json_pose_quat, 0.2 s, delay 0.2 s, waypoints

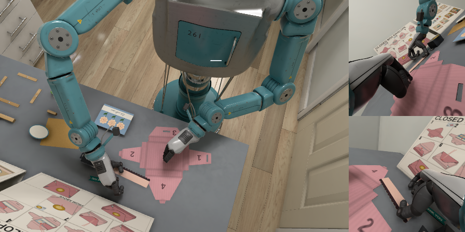R 598 -187 825, 0 43 -90, 94 32 16, 28, tips 16 17 107, 16 77 108, 6 44 74. L 495 -57 847, 42 -32 -85, -73 44 -52, 0, tips 21 -44 80, 18 -48 124, 6 -44 74. Base. Camera 718 -29 1733, -40 -3 -92, -19 98 5
{"right": {"position": [0.598, -0.187, 0.825], "rotation": [0.124, -0.555, -0.802, -0.183], "gripper": 0.028, "thumb": [0.016, 0.017, 0.107], "index": [0.016, 0.077, 0.108], "middle": [0.006, 0.044, 0.074]}, "left": {"position": [0.495, -0.057, 0.847], "rotation": [0.108, -0.468, 0.841, -0.251], "gripper": 0.000, "thumb": [0.021, -0.044, 0.080], "index": [0.018, -0.048, 0.124], "middle": [0.006, -0.044, 0.074]}, "base": [0.000, 0.000, 0.000]}

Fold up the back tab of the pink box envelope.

{"right": {"position": [0.598, -0.187, 0.822], "rotation": [0.124, -0.555, -0.802, -0.184], "thumb": [0.015, 0.016, 0.106]}, "left": {"position": [0.494, -0.061, 0.829], "rotation": [0.113, -0.450, 0.846, -0.263], "index": [0.018, -0.048, 0.125], "middle": [0.006, -0.044, 0.075]}}
